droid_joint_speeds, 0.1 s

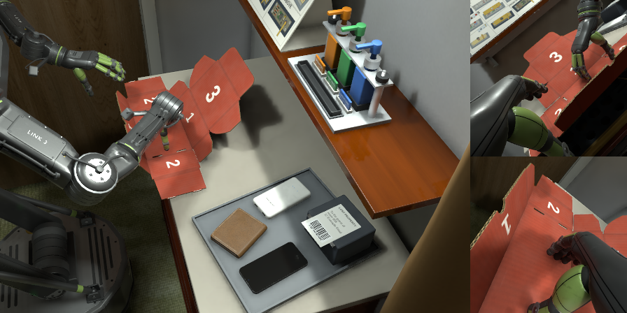R joints 49 29 -68 86 79 -56 -41, 453 -34 817, 0 2 -100, 11 99 2, 80, tips 15 -1 124, 21 94 125, 4 95 126, -12 95 122, -27 96 107. L joints -14 62 -47 140 -42 -46 81, 311 159 883, 47 -18 -87, -82 29 -50, 96, tips 20 9 124, 21 -107 124, 4 -107 125, -13 -110 121, -29 -107 100. Torso joints 465. Base. Camera 351 -1050 1781, 21 66 -72, 96 -29 1

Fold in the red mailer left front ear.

[0.00, 0.00, 0.00, 0.00, 0.00, 0.00, 0.00, 0.14, 0.000, 0.000, 0.000, 0.000, 0.000, 0.000, 0.000, 0.000, 0.000, 0.000, 0.000, 0.000, 0.000, 0.000, 0.000, 0.03, -0.12, -0.03, -0.02, 0.02, -0.10, -0.08, 0.02, -0.017, -0.106, 0.009, 0.002, 0.059, 0.015, -0.004, 0.077, 0.001, -0.002, 0.062, 0.001, -0.002, 0.048, 0.029, 0.000, 0.000, 0.000, 0.00]
